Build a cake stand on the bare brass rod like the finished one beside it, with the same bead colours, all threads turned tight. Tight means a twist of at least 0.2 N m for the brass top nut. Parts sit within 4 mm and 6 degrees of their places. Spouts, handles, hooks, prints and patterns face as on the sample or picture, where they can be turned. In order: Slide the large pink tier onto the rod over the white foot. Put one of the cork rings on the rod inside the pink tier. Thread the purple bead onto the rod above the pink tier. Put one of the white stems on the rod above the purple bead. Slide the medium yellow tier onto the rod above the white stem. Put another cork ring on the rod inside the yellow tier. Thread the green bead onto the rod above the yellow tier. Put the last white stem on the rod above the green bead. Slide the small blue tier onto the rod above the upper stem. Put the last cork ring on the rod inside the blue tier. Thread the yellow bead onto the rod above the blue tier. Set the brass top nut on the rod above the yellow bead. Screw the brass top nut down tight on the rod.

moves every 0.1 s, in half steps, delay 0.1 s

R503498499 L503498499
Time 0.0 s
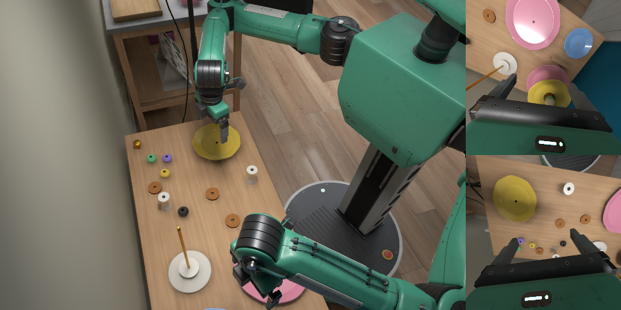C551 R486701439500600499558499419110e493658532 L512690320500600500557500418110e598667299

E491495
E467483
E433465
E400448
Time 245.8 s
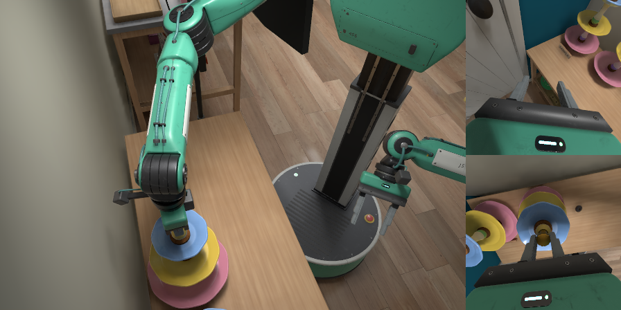C551 R472682347502600501473500596027e476614439 L584696355470570435409500542059e687656355

hold
R501510503500504500500
R501508503500510500500
R501508503500518500500
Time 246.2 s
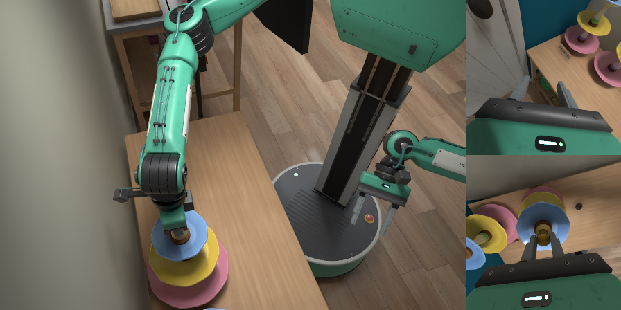C551 R472682347502600501476500597027e476614439 L584696355470570435409500542059e687656355

R501510503500522500500
R502510505500522500500
R502508505500516500500
hold
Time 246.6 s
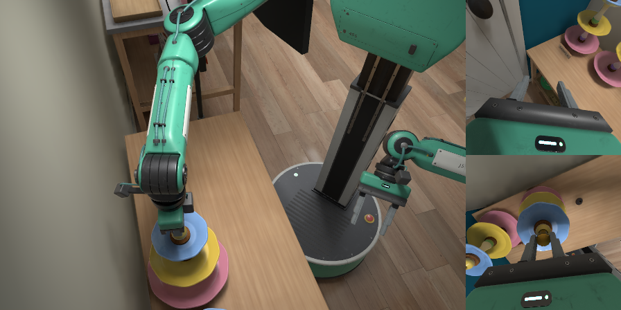C551 R472682347502600501490499600027e476615439 L584696355470570435409500542059e687656355

hold
R501498503500500500500
hold
hold
hold
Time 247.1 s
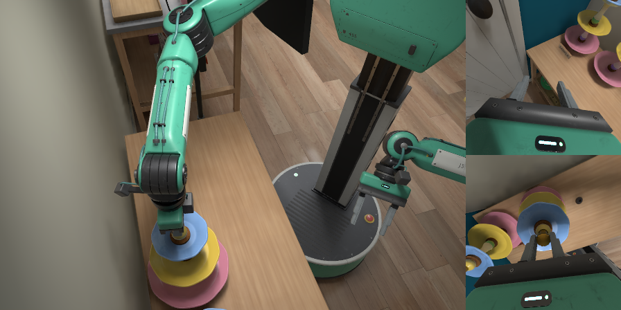C551 R472682347502600501491499600027e475615440 L584696355470570435409500542059e687656355

R501498503500500500522
hold
hold
R501498503
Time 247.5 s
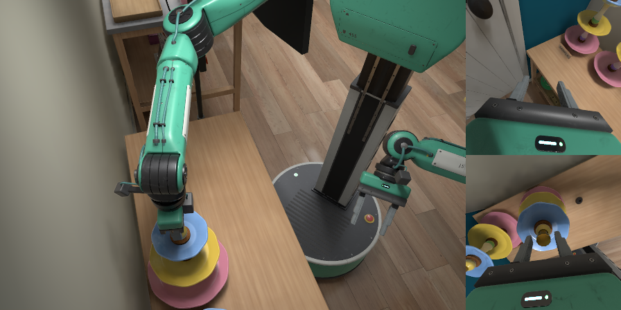C551 R472682347502600501491499600049e476615440 L584696355470570435409500542059e687656355

hold
R501498503499500502500
R501498503498502504500
R500488504
R500474504499502502500
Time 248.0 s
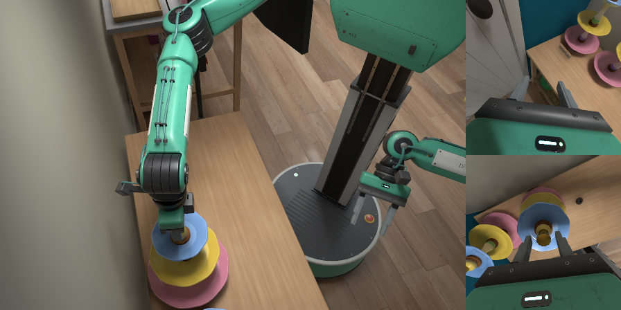C551 R472681347501600500491500600049e475614440 L584696355470570435409500542059e687656355

R501462503
R501456503
R501454503
R501452503
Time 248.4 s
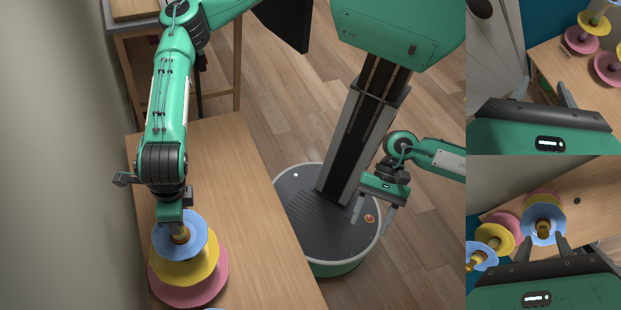C551 R472674347500600500492500600049e474612441 L584696355470570435409500542059e687656355

R501456503
R501462503
R501472503
R501480503
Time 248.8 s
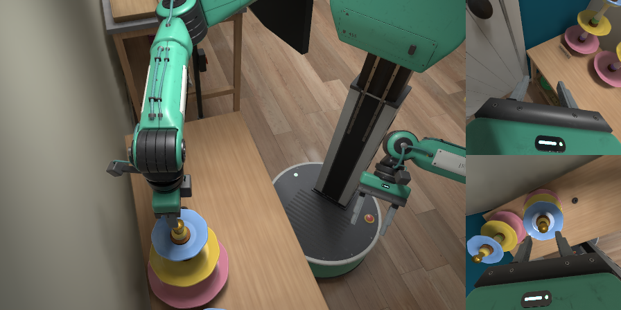C551 R472665347500600500492500600049e472607441 L584696355470570435409500542059e687656355

hold
hold
R501498503
hold
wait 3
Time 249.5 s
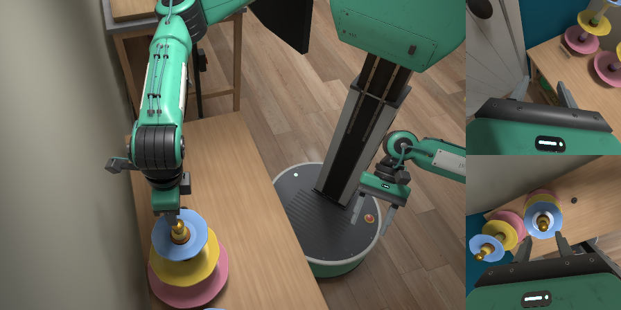C551 R472664347500600500492500600049e472607441 L584696355470570435409500542059e687656355

R504500502
hold
hold
hold
hold
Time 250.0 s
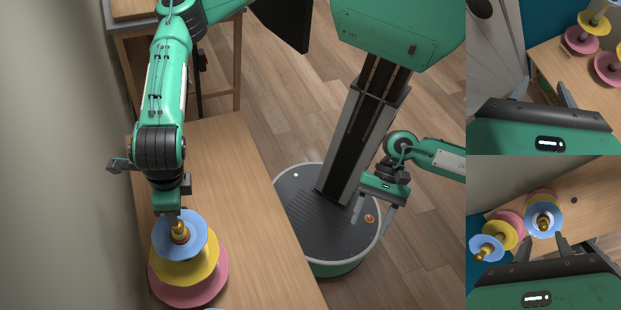C551 R472664347500600500492500600049e472607441 L584696355470570435409500542059e687656355

hold
hold
hold
hold
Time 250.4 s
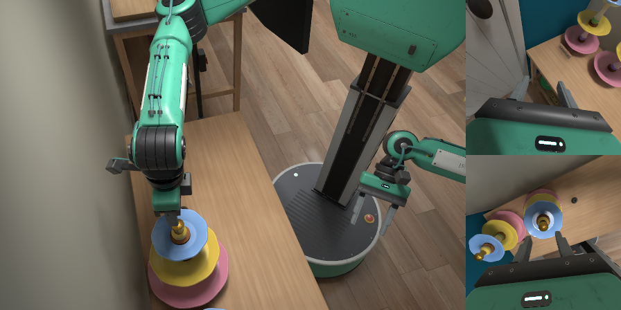C551 R472664347500600500492500600049e472607441 L584696355470570435409500542059e687656355

hold
hold
hold
hold
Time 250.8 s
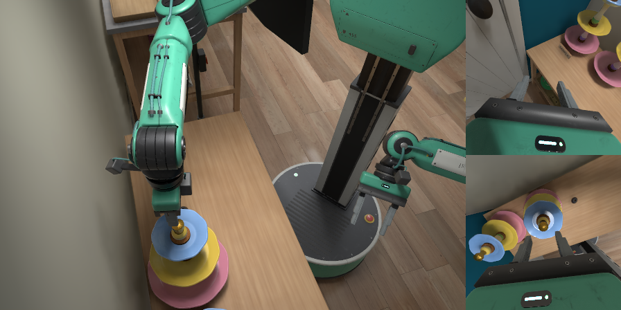C551 R472664347500600500492500600049e472607441 L584696355470570435409500542059e687656355

done
